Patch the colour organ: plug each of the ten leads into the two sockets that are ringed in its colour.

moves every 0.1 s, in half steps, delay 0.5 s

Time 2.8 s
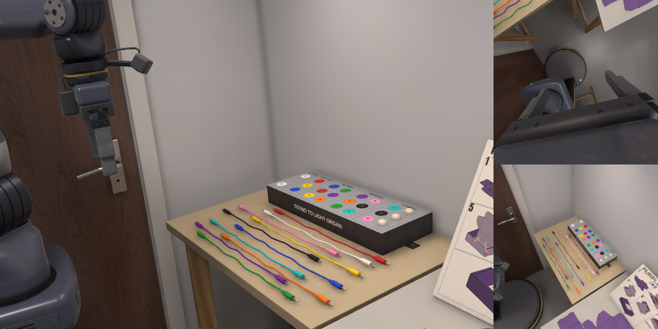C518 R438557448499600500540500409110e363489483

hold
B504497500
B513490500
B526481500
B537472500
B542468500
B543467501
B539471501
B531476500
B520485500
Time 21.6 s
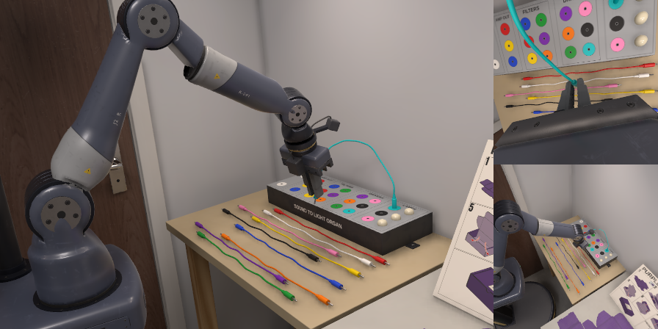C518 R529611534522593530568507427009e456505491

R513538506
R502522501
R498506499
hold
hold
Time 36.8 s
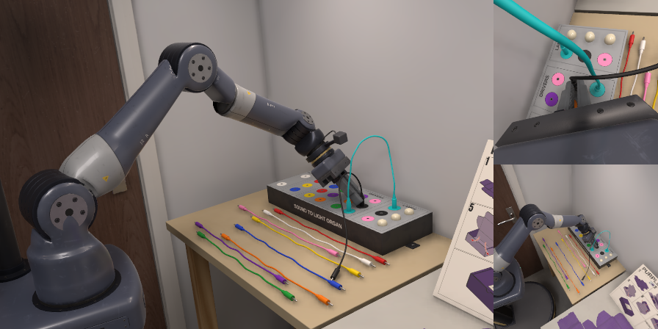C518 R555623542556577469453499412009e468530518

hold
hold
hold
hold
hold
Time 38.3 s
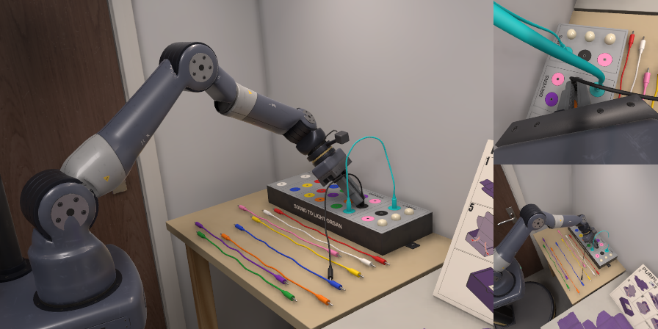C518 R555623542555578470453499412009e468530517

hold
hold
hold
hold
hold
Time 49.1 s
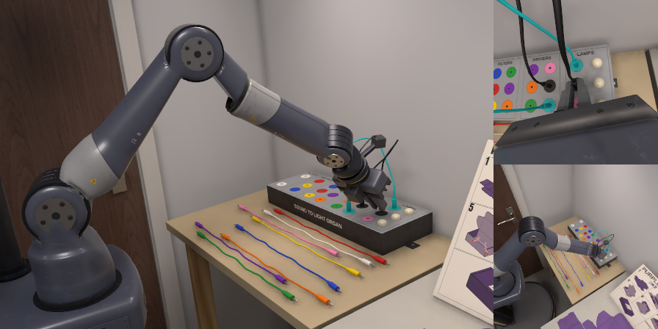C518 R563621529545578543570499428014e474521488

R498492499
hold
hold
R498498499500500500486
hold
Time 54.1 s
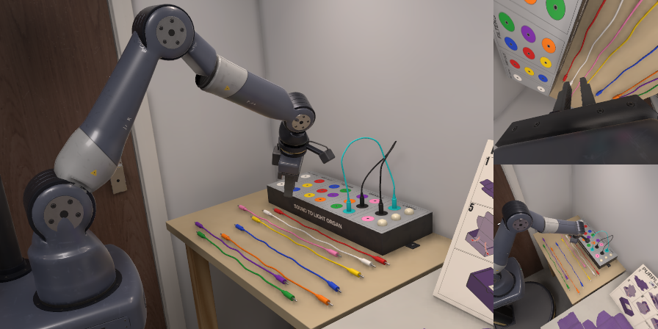C518 R512616554485591539470534411019e461511499

R454522547505532541500
R455526546505528535500
R455528546504522527500
R461530538504516517500
R472532528502508507500
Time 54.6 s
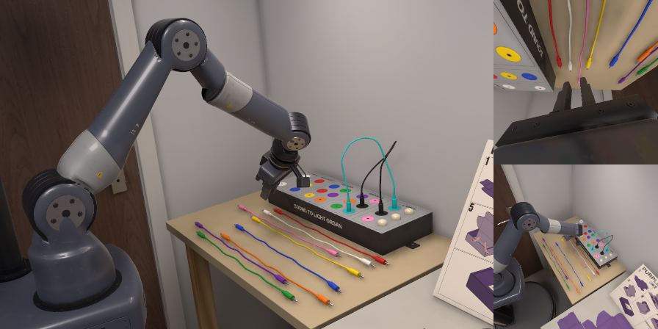C518 R498622568466579552432518429019e465518505

R483522517
R493510505
hold
hold
hold
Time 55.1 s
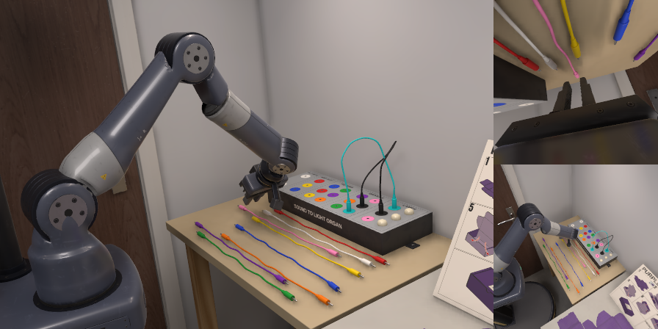C518 R487630580460567562416500445019e467525512

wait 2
R485502521500498500497
R474506541
R478514533500498500500
R487518513
R496516502
R498510499
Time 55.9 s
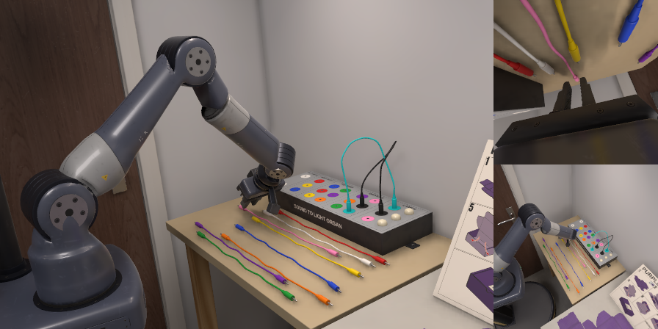C518 R486632582460567562416500445019e467527514

R498506499
hold
R500498497
R500498497500500500483
hold
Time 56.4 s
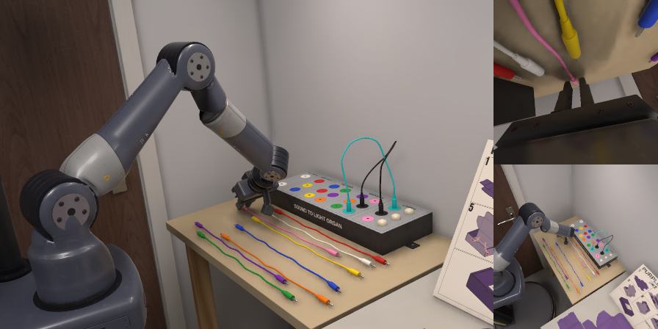C518 R482636588459567561417500444016e466530520

hold
hold
hold
hold
R509472495
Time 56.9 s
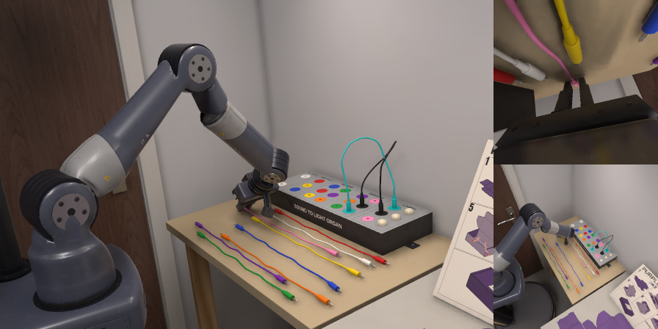C518 R482637588459567562417500444011e467531520

R523448488498498496500
R541440479490496487500
R555444470479494478500
R566450466470490467500
R569458466465486461500
R569464466463486460500
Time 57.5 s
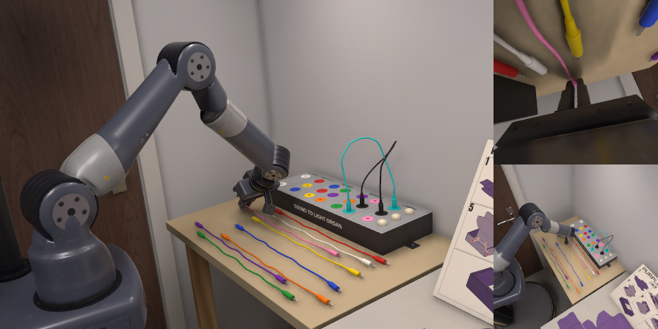C518 R483633588459567561417500444008e466530519

R573468462463488460500
R576470461463488460500
R576474461462486458500
R576478461462486458500
R578480458462486458500
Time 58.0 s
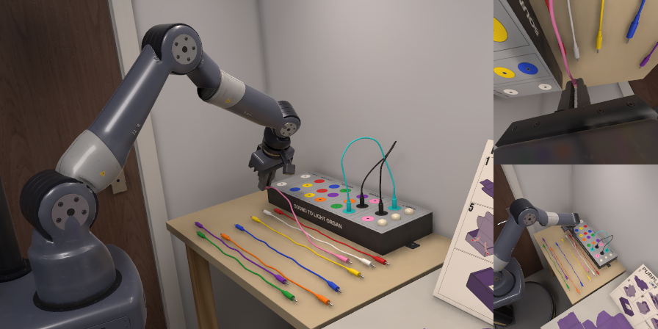C518 R500620580475589539424507436008e461520514

R578484458463486457500
R578488458463486457500
R580492459462486458500
R581496458462486458500
R580500457466488462500
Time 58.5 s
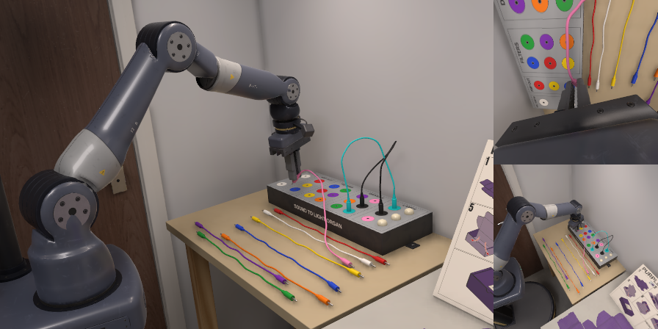C518 R521613570510599505436510424008e458519516

R577508457471490469500
R577514457481492479500
R573520459492496491500
R558524464497498497500
R537522476
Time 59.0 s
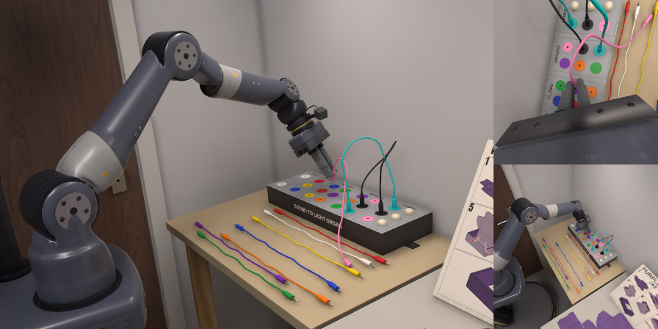C518 R544610559547585476449504414008e460524520

R517512488
hold
hold
R497500497
hold
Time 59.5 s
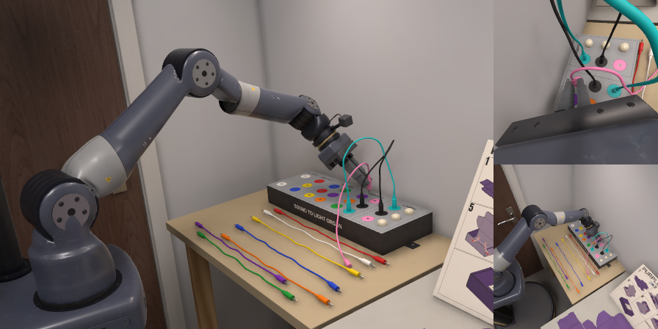C518 R562615549559575468453500412008e468533520

hold
hold
hold
hold
hold
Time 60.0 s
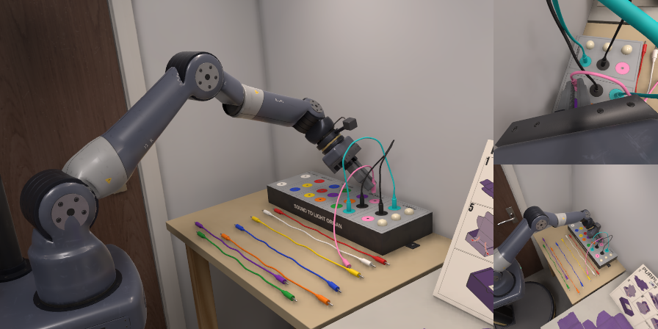C518 R564616548559574469453500412008e470535520

hold
hold
hold
hold
hold
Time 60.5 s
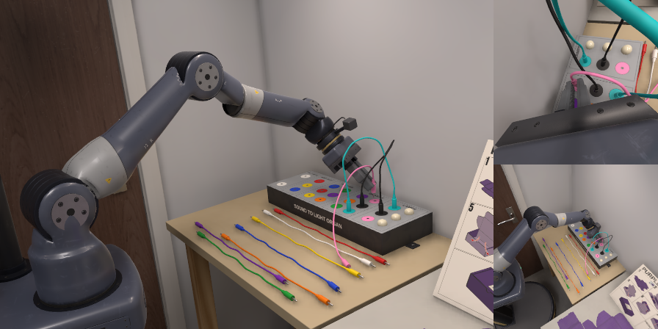C518 R564616548559574469453500412008e470535520

hold
hold
hold
hold
hold
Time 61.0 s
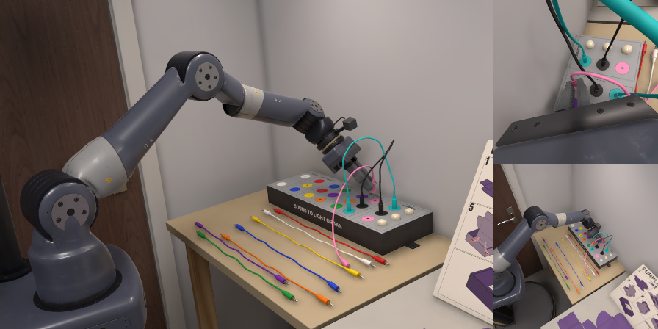C518 R564616548559574469453500412008e470535520

hold
hold
hold
hold
hold
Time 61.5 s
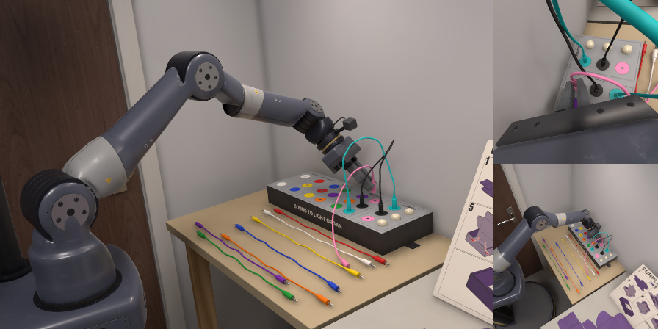C518 R564616548559574469453500412008e470535520

hold
hold
R503504497498500499500
R505508497497500497500
R503512497497500497500
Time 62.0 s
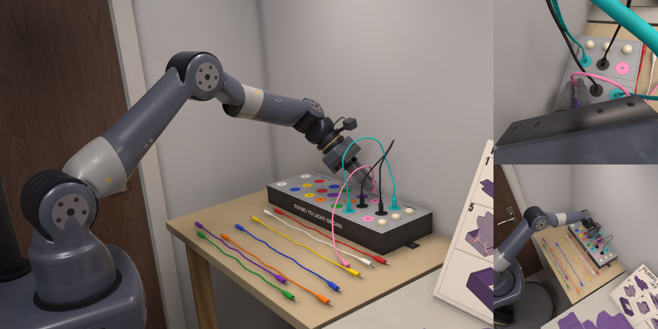C518 R564616548559574469453500412008e470535520

R498512499
R498514499
R500516497
R500522497
R500528497
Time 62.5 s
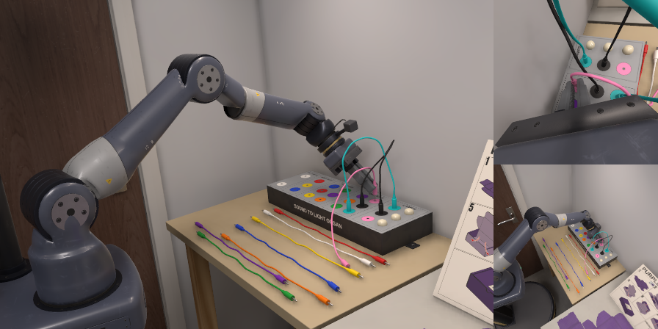C518 R565618548560573467453499412008e470536520

R498528499
R498530499
R500524497
R500522497
R500516497
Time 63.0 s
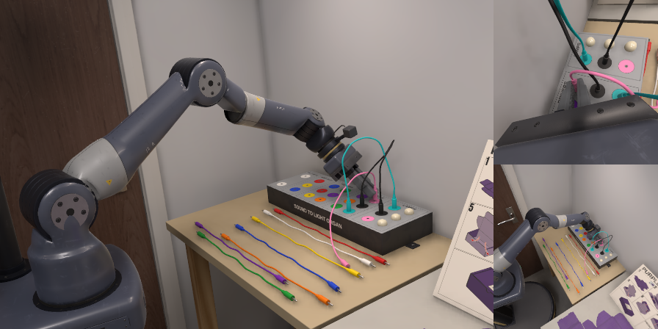C518 R565621548561572467453499412009e471539521

R500508497
R500502497
R500498497
R500496497
hold
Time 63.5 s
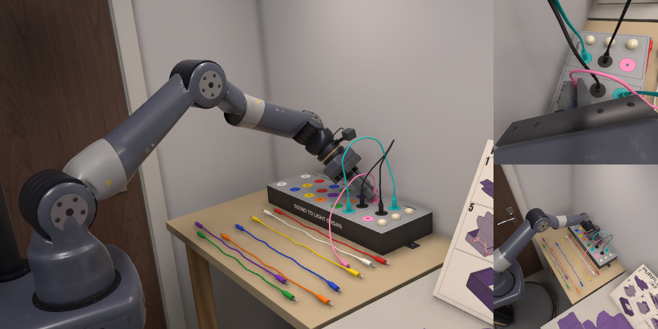C518 R564622548561571466453499412009e471540522

hold
R498496499500500500510
hold
hold
hold
